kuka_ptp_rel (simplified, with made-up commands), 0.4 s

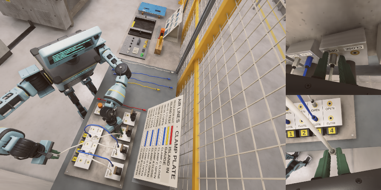R joints 143 71 -100 98 103 -82 -14, 534 -403 157, 25 21 -95, 65 -76 1, 14. L joints 131 -1 -108 68 72 -65 75, 669 -52 73, 57 -2 -82, 4 100 0, 23. Torso joints 357. Base. Camera 891 -202 1062, -30 43 -85, 70 70 11

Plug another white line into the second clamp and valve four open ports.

R: PTP_REL {A1 -4.39, A2 -2.19, A3 1.44, A4 -6.04, A5 4.53, A6 6.11, A7 -11.77}
R: GRIP(0.1)
L: PTP_REL {A1 5.56, A2 5.28, A3 1.49, A4 15.24, A5 0.83, A6 -4.13, A7 7.08}
L: GRIP(30.7)
SET_torso({t1 1.1})
